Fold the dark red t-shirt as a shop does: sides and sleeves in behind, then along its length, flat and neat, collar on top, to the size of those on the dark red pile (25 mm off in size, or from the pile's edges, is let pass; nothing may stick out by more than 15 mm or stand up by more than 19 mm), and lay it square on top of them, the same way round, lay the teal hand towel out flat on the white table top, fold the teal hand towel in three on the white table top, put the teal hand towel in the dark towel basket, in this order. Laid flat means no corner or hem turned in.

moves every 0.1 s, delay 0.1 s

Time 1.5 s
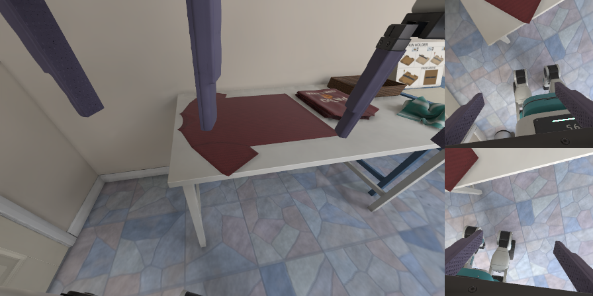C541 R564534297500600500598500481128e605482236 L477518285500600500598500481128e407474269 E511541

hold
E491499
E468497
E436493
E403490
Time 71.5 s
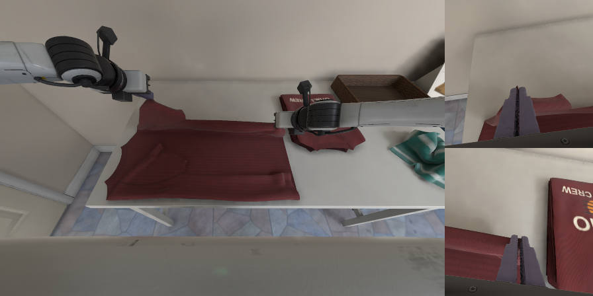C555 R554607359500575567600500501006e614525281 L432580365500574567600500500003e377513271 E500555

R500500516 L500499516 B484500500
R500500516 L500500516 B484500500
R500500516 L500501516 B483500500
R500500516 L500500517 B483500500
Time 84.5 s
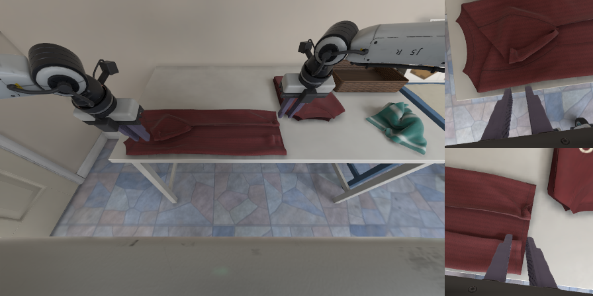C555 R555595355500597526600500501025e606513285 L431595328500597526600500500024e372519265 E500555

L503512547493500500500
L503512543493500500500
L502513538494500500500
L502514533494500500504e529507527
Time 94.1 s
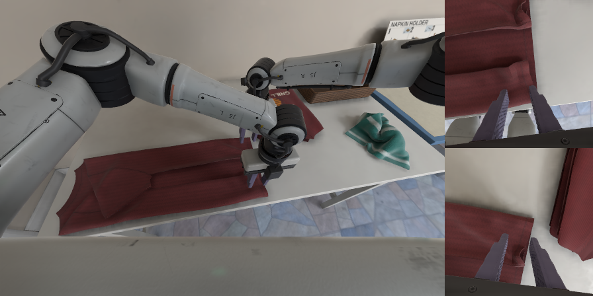C555 R522616342500600500599500517039e580523301 L526616296499600500598501517038e456525301 E500555

R500514500 L502514500
R500512500 L500512500
R500510500 L500510500
R500508500 L500508500
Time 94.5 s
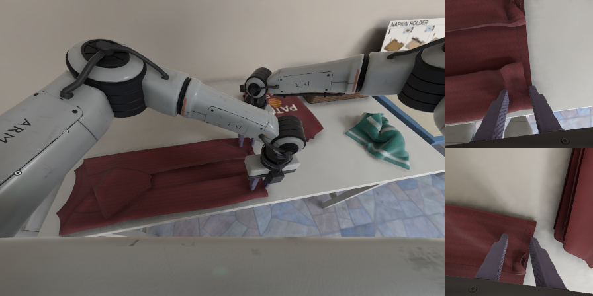C555 R522622342500600500599500517039e579526302 L529622296500600500598500517038e458529301 E500555

R500506500 L500506500
R500504500500500500497 L500504500
R500503500500500500509 L499504500
R500503500
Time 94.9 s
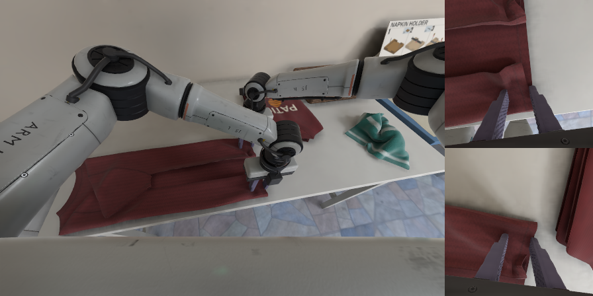C555 R522625342500600500599500517039e578528302 L529624297500600500598500517038e459530301 E500555

hold
hold
hold
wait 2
R500503500500500500494 L499503500500500500494
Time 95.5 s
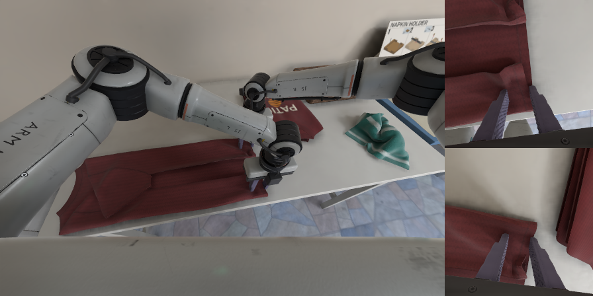C555 R522625342500600500599500517038e578528302 L529625297500600500598500517038e458530301 E500555

hold
hold
hold
hold
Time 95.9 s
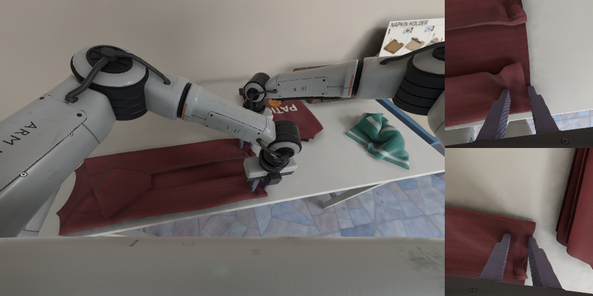C555 R522625342501600500599499517032e578528302 L529625297501600500598499517033e458530301 E500555

hold
R501503500499500501495 L499503500500500501495
hold
R501503499500500500500
hold
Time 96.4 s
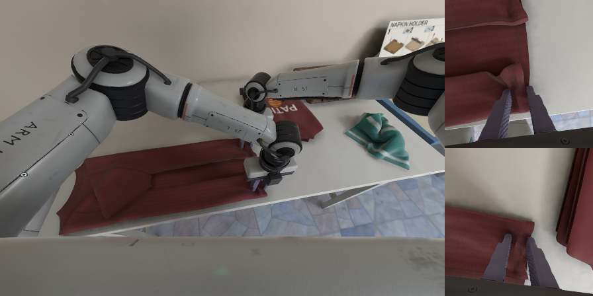C555 R522625342500600500598500517028e579528302 L529625297500600501598499517029e458530301 E500555

R501503500500500500494 L499503500499500500494
hold
L499503500500500501500
hold
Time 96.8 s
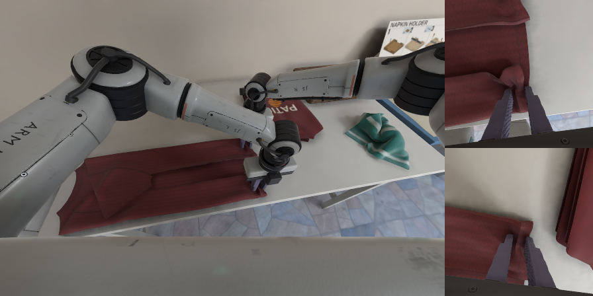C555 R522625342500600501598500517023e579528302 L529625297501600500598499517024e458531301 E500555

R500503499499500500495 L499503500500500501494
hold
hold
hold
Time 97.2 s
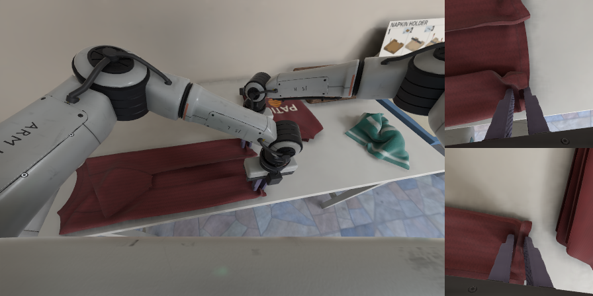C555 R522625342500600500599500517019e578528302 L529625297500600500598500517018e459530301 E500555

R500503499500500500494 L499503500500500500494
hold
R501503500 L499502500
hold
R501503499499500500493 L499503500500500501495
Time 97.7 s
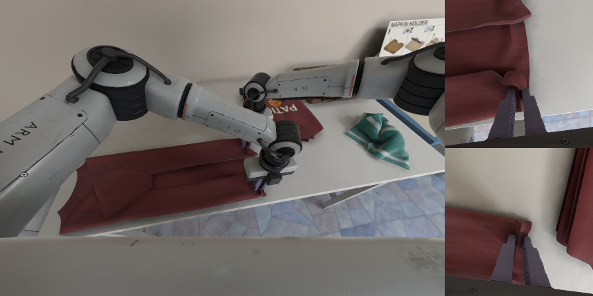C555 R522625342500600501598500517015e579528302 L529624297501600500598499517013e458530301 E500555

hold
hold
hold
R501503500500500500495
